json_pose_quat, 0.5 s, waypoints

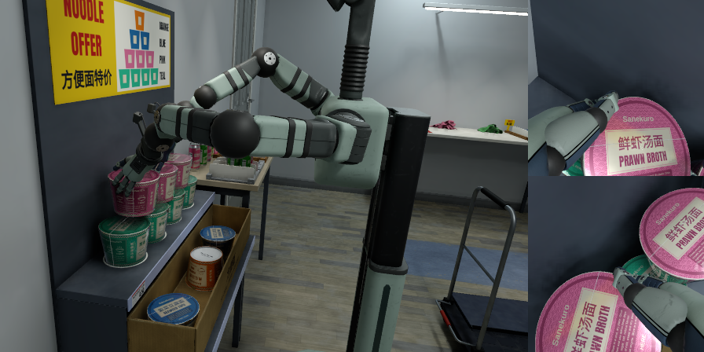R 622 87 454, 35 78 -52, 32 -62 -72, 27, tips 50 78 70, 27 113 89, 5 124 92, -18 115 90. L 611 131 459, 23 -90 -38, -59 -44 67, 25, tips 50 -79 70, 27 -112 90, 5 -121 94, -18 -110 93. Base. Camera 154 1096 773, 11 -95 -29, -99 -13 7
{"right": {"position": [0.622, 0.087, 0.454], "rotation": [0.432, -0.868, -0.066, -0.235], "gripper": 0.027, "thumb": [0.050, 0.078, 0.070], "index": [0.027, 0.113, 0.089], "middle": [0.005, 0.124, 0.092], "ring": [-0.018, 0.115, 0.090]}, "left": {"position": [0.611, 0.131, 0.459], "rotation": [0.488, 0.805, -0.205, 0.269], "gripper": 0.025, "thumb": [0.050, -0.079, 0.070], "index": [0.027, -0.112, 0.090], "middle": [0.005, -0.121, 0.094], "ring": [-0.018, -0.110, 0.093]}, "base": [0.000, 0.000, 0.000]}

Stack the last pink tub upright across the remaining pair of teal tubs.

{"right": {"position": [0.624, 0.081, 0.456], "rotation": [0.384, -0.864, 0.096, -0.310], "gripper": 0.025, "thumb": [0.050, 0.079, 0.070], "index": [0.027, 0.108, 0.093], "middle": [0.005, 0.124, 0.090], "ring": [-0.019, 0.116, 0.088]}, "left": {"position": [0.627, 0.121, 0.461], "rotation": [0.539, 0.744, -0.357, 0.169], "gripper": 0.023, "thumb": [0.051, -0.078, 0.071], "index": [0.027, -0.108, 0.093], "middle": [0.005, -0.124, 0.091], "ring": [-0.017, -0.106, 0.095]}}
